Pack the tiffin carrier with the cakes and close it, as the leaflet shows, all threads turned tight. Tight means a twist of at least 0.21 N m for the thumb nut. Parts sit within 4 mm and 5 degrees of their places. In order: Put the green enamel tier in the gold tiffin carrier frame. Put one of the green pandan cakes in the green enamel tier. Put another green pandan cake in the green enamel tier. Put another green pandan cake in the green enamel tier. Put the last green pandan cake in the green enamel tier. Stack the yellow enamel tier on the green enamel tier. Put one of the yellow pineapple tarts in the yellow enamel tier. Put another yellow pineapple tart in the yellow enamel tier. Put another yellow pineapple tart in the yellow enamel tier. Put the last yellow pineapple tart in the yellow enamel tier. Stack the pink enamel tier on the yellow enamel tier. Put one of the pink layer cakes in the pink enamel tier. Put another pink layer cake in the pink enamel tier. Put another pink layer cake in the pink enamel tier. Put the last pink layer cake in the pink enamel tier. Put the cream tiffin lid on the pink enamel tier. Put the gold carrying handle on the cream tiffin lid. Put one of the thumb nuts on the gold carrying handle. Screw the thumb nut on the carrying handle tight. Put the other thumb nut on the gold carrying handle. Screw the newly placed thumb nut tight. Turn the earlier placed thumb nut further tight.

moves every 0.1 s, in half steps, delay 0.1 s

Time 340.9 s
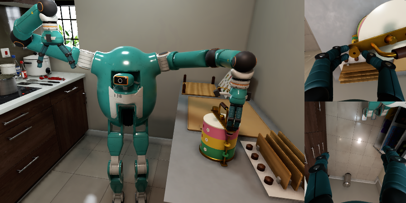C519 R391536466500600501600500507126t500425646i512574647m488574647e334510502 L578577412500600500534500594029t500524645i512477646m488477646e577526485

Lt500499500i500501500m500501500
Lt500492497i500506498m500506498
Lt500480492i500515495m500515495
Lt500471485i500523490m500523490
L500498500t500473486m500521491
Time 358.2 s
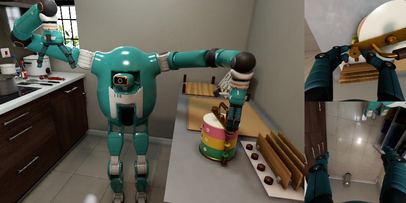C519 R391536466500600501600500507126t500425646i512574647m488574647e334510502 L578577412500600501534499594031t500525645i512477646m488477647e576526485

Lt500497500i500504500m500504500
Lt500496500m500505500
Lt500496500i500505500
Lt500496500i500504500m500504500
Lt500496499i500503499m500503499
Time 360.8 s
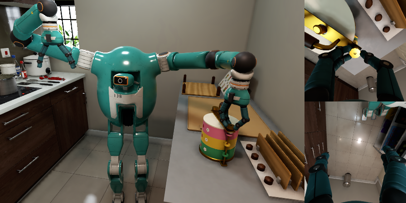C519 R391536466500600501600500507126t500425646i512574647m488574647e334510502 L578577411500600500556500417019t500520645i512483646m488484646e577528485

L501500503500478500500t500502500i500498500m500498500
L501500503500462500500t500502500i500496500m500497500
L501500503500434500500t500503500i500496500m500496500e499492502
L500500500500408500500
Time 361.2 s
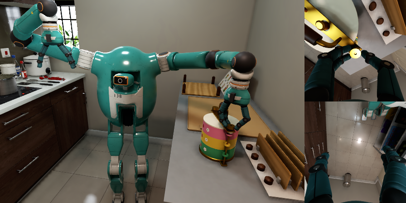C519 R391536466500600501600500507126t500425646i512574647m488574647e334510502 L578577412500600500569500427024t500523646i512481646m488482646e577528485

L500498500500396500500t500501500i500497500m500496500
L500504500500392500500
L501500498500392500500i500498500
L500498500500394500500
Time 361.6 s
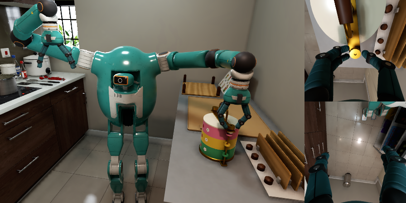C519 R391537466500600501600500507126t500425646i512574647m488574647e334510502 L578578412500600501600500494030t500525646i512478646m488478646e577527485

L499500502498394499500m500499500
L500500500498394499500
L500500500500394500500
L500500500500400500500
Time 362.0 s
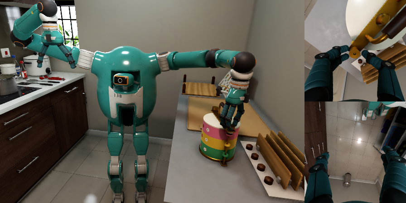C519 R391536466500600501600500507126t500425646i512574647m488574647e334510502 L578577412500600500574500568031t500525646i512477646m488477646e577527485

L500500500500438500500
L500498500500478500500
hold
L500500500
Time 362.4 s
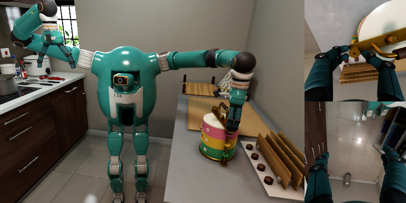C519 R391536466500600501600500507126t500425646i512574647m488574647e334510502 L578577412500600501534499594031t500525646i512477646m488477646e576527485

Lt500495500i500504500m500504500
hold
Lt500495500i500504500m500505500
Lt500499500i500501500m500501500
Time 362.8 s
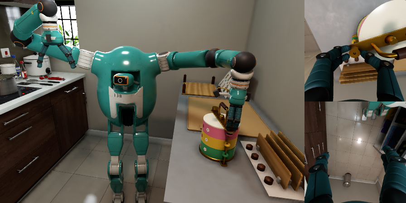C519 R391536466500600501600500507126t500425646i512574647m488574647e334510502 L578577412500600501534499594024t500521646i512480646m488480646e576527485

Lt500491497i500507498m500506498
Lt500481492i500514495m500513495
L500500500500506500500t500476488i500519493m500518493
L500498500500540500500t500479490i500516494m500515494
L500498500500578500500t500481491m500514495
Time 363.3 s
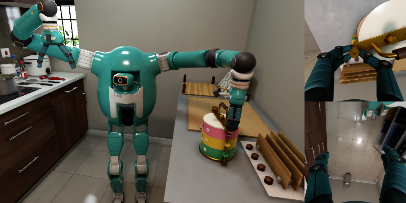C519 R391536466500600501600500507126t500425646i512574647m488574647e334510502 L578578412500600501536499593017t500517645i512482646m488483645e576527485

L498498499500594500500t500482492i500514495m500513495
L498498499500596500500t500483493i500513496m500512496
L498498499502596501500t500484493
L497498501502596501500i500512496m500511497
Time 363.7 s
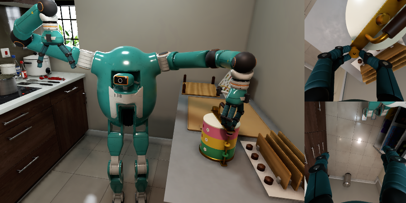C519 R391536466500600501600500507126t500425646i512574647m488574647e334510502 L578578412500600500585500553017t500517645i512483646m488483645e577527485

L497498501500598500500t500485494i500511496
L497498501500598500500t500486495i500510497m500510497
L499498502500596500500t500487495i500509497m500509497
L499500502502596501500t500488495i500508497m500507497
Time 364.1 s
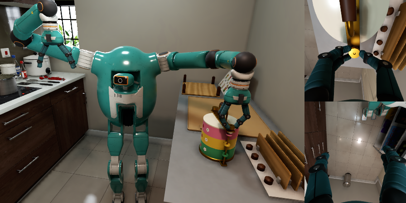C519 R391536466500600501600500507126t500425646i512574647m488574647e334510502 L578578411500600500598500482017t500517645i512483646m488484646e577528485

L498500503502598501500t500489496i500506498m500506498e500494500
L498498503500590500500t500490496m500505498
L500498504500556500500i500505498
L500498504501520498500
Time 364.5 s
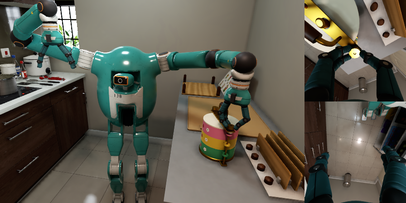C519 R391537466500600501600500507126t500425646i512574647m488574647e334510502 L578578411500600500563500423018t500518645i512483646m488484646e577528485

hold
hold
L500500504500496500500t500494498i500503499m500502499
L500500504500490500500t500499500i500501500m500501500
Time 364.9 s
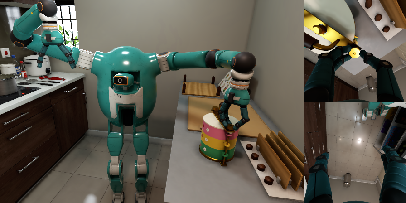C519 R391536466500600501600500507126t500425646i512574647m488574647e334510502 L578578411500600500556500417018t500518645i512483646m488484646e577528485

L500500504502478501500t500501500i500498500m500498500
L501500503502462501500t500502500i500497500m500497500
L501502503500432500500t500503499i500495500m500496500
L501502503500406500500m500496500
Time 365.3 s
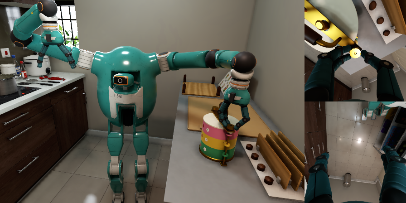C519 R391536466500600501600500507126t500425646i512574647m488574647e334510502 L578577411500600500568500427022t500521646i512482646m488482646e577528485

L502500501500396500500t500502499
L500500500500394500500t500501500m500498500
L498500499500394500500i500499500m500498500
L500500500500392500500i500499500
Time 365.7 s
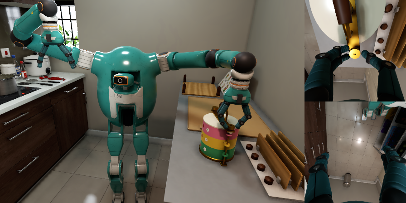C519 R391536466500600501600500507126t500425646i512574647m488574647e334510502 L578578412500600500600500493029t500524645i512478646m488479646e577527485

L500498500500394500500
L500498500500394500500i500499500
L500500500500394500500
L500500500498400499500
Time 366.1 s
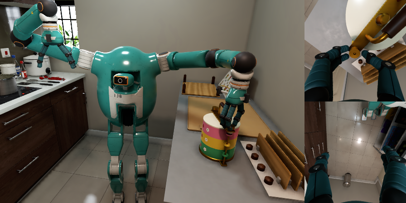C519 R391536466500600501600500507126t500425646i512574647m488574647e334510502 L578577412500600501574500567030t500524645i512477646m488477646e577527485

L500500500498436499500
L500500500500478500500
hold
hold
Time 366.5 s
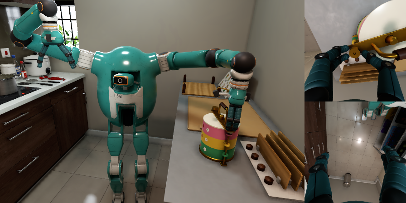C519 R391536466500600501600500507126t500425646i512574647m488574647e334510502 L578578412500600500534500594030t500524645i512477646m488477646e577527485

Lt500496500i500504500m500504500
hold
Lt500496500i500504500
Lt500497500i500504500m500503500
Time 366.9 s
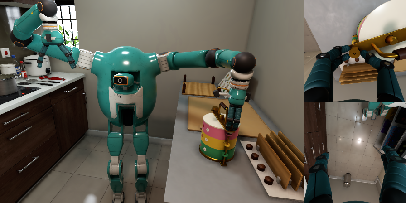C519 R391536466500600501600500507126t500425646i512574647m488574647e334510502 L578578412500600500534500594024t500521645i512480646m488480646e577527485

Lt500493498i500505499m500505499
Lt500483493i500512496m500512496
Lt500482492i500513495m500513495
Lt500483492m500513495
L500498500500522500500t500484494i500512496m500513496
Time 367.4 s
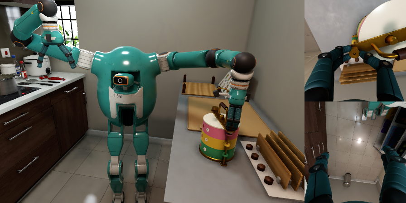C519 R391536466500600501600500507126t500425646i512574647m488574647e334510502 L578578412500600500535500594017t500517644i512483646m488483645e577527485

L500498500500560500500m500512496
L500498500500588500500t500485494i500511496
L500498500500596500500t500486494m500511496
L498498499500596500500t500487495i500509497m500510497
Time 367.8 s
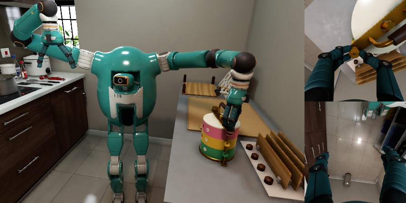C519 R391536466500600501600500507126t500425646i512574647m488574647e334510502 L578578412500600500574500567017t500517645i512483646m488483646e577527486

L498498499502596501500t500488495m500509497
L497498501502596501500
L497498501500598500500t500487495i500510497m500511497
L499498502500598500500t500485494m500511496
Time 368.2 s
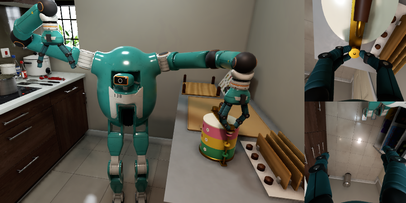C519 R391536466500600501600500507126t500425646i512574647m488574647e334510502 L578578411500600500600500501017t500518645i512484646m488483646e577528485

L498498503500596500500
L498498503501596498500t500486494
L498498503501598498500t500487495i500508497m500509497e500494500
L498498503502576501500t500488495i500507497m500508497
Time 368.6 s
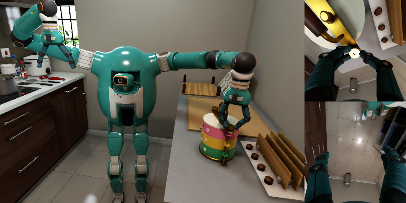C519 R391536466500600501600500507126t500425646i512574647m488574647e334510502 L578578411500600500575500434017t500518645i512484646m488483646e577528485

L500498504502536501500
Lt500488496
hold
L500498504500500500500t500487495
hold
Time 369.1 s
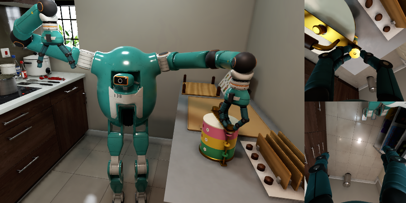C519 R391536466500600501600500507126t500425646i512574647m488574647e334510502 L578578411500600501556500417018t500519645i512484646m488483646e577528485

hold
L501500503500494500500t500493498i500503499m500504499
L501500503500488500500t500501500i500501500m500501500
L501498503500478500500t500502500i500499500m500499500
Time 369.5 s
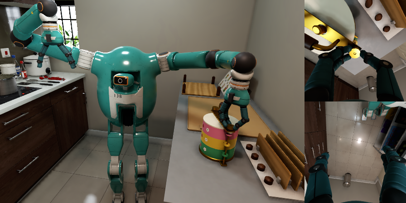C519 R391536466500600501600500507126t500425646i512574647m488574647e334510502 L578578411500600500556500417018t500519645i512484646m488483646e577528485

L501500503501464498500t500503500i500497500m500497500
L499500502500434500500t500503500i500496500m500496500
L500500500500408500500i500496500m500496500
L502500501500396500500t500502500m500498500
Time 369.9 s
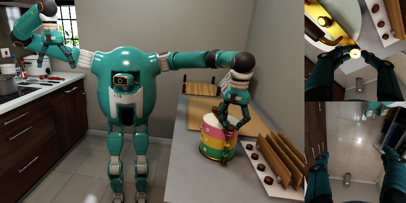C519 R391536466500600501600500507126t500425646i512574647m488574647e334510502 L578578412500600500579500438024t500522646i512482646m488480646e577528485

L500500500500394500500i500498500m500499500
L500500500500392500500i500498500m500499500
L500500500500392500500i500498501
L500500500500394500500i500498501
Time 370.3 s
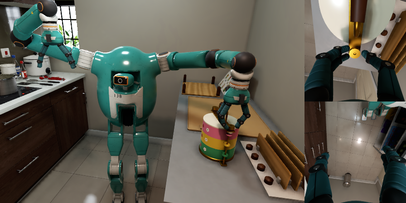C519 R391536466500600501600500507126t500425646i512574647m488574647e334510502 L578578412500600501599500514029t500524646i512479646m488478646e577527485

L500500500498394499500m500499501
L500498500498392499500i500499500m500499500
L500498500500400500500
L500500500500438500500
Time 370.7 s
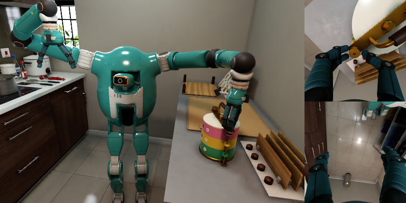C519 R391536466500600501600500507126t500425646i512574647m488574647e334510502 L578578412501600500559499581030t500524646i512477647m488477647e577527485

L498500499500478500500
L500500500
hold
Lt500495500i500504500m500503500
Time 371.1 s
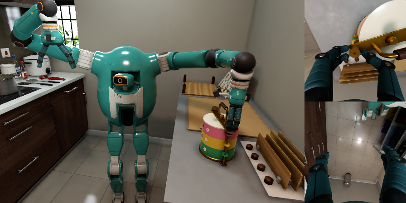C519 R391536466500600501600500507126t500425646i512574647m488574647e334510502 L578578412500600501534499594030t500524646i512477647m488477646e576527485

Li500505500m500504500
Lt500495500i500505500
Lt500497500i500504500m500504500
Lt500493498i500504499m500504499
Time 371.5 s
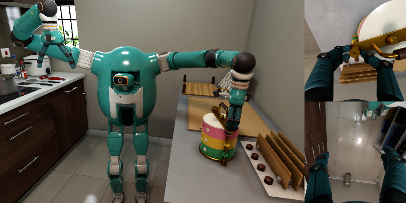C519 R391536466500600501600500507126t500425646i512574647m488574647e334510502 L578578412500600501534499594022t500520646i512481647m488480646e577527485

Lt500487494i500509496m500508497
L500500500500506500500t500486494i500509496m500508497
L500498500500540500500t500487495i500509497m500509497
L498498499500578500500t500487495i500510497m500509497
L498498499500594500500t500485495i500511497m500510497
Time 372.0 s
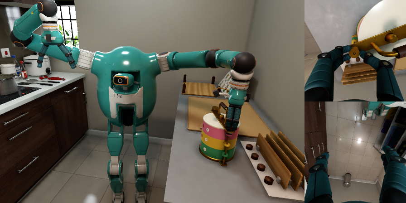C519 R391536466500600501600500507126t500425646i512574647m488574647e334510502 L578578412500600501546499589019t500518645i512483646m488482646e577527485

L498498499500596500500t500485494e498494499
L498498499502596501500t500483493i500512496m500512496
L497498501502596501500
L497498501500598500500t500484494i500511496m500511497
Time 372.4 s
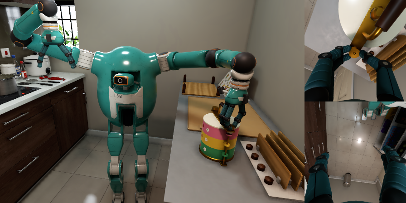C519 R391536466500600501600500507126t500425646i512574647m488574647e334510502 L578578411500600501593499537018t500518645i512483646m488482646e576527485

L499498502500598500500t500486494i500510496m500510497
L499498502500598500500t500487495i500509497m500509497
L499498502502598501500t500488495i500508497m500508497
L498498503502596501500t500488496m500507498
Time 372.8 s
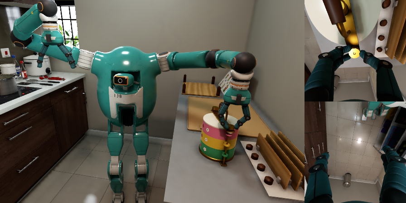C519 R391536466500600501600500507126t500425646i512574647m488574647e334510502 L578578411500600500594500465018t500518645i512483646m488482646e577528485

L498498503500590500500t500489496i500507498
L500498504500556500500
L500498504501520498500t500489496i500506498m500506498
hold
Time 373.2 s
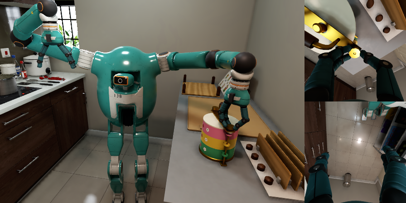C519 R391536466500600501600500507126t500425646i512574647m488574647e334510502 L578578411500600500557500418019t500519646i512483646m488482646e577528485

Lt500490496i500505498m500505498
Lt500493498i500504499m500504499
L500500504500494500500t500497500i500501500m500501500
L500500504500488500500t500501500i500499500m500499500
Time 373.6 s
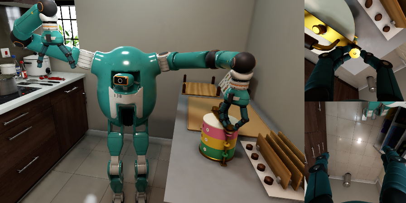C519 R391536466500600501600500507126t500425646i512574647m488574647e334510502 L578578411500600500556500417019t500519646i512483646m488482646e577528485

L501500503502478501500t500502500i500498500m500498500
L501500503502464501500t500502499i500496500m500496500
L501500503500434500500t500503499i500495500m500495500
L502500501498408499500m500497500
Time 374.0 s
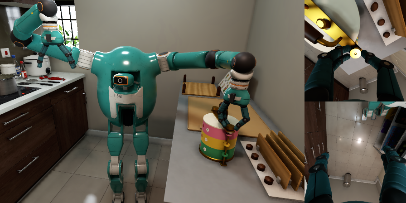C519 R391537466500600501600500507126t500425646i512574647m488574647e334510502 L578578412500600501573500432025t500522646i512481646m488480646e577528485

L500500500500396500500t500502500
L500500500500394500500i500498500
L500500500500394500500m500499500
L500500500500394500500
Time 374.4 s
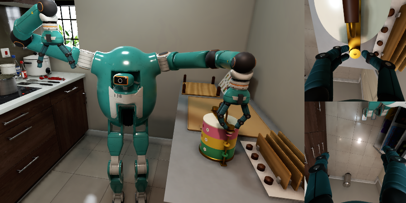C519 R391537466500600501600500507126t500425646i512574647m488574647e334510502 L578578412500600500600500503030t500524646i512478646m488477646e577528485

L500500500500394500500i500499500
L500500500498392499500
L500500500498394499500e501488503
L502500501500402500500
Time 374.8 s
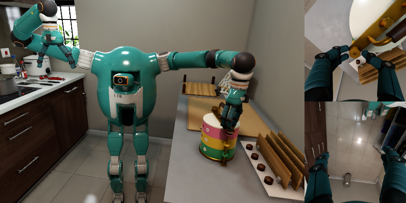C519 R391536466500600501600500507126t500425646i512574647m488574647e334510502 L578578412500600500567500575031t500524646i512477647m488477646e577528485

L500498500500438500500
L500500500
hold
L500500500500500500500
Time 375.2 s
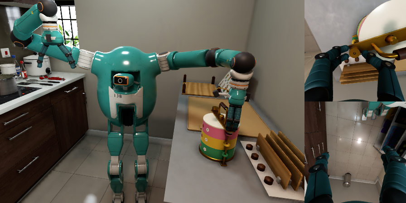C519 R391536466500600501600500507126t500425646i512574647m488574647e334510502 L578578412500600500535499594031t500524646i512477647m488477646e577526485

hold
Lt500496500i500504500m500504500
Lt500495500i500505500
Lt500495500m500504500
Lt500499500i500501500m500500501
Lt500492497i500506498m500506498
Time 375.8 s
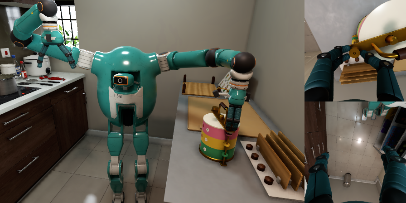C519 R391536466500600501600500507126t500425646i512574647m488574647e334510502 L578578412500600500535499594023t500520646i512481647m488480647e577526485

Lt500483493i500512496m500512496
L500500500500506500500t500477489i500517493m500517493
L500498500500540500500m500515494
L500498500500578500500i500517494m500515495
L498498499502594501500t500479491
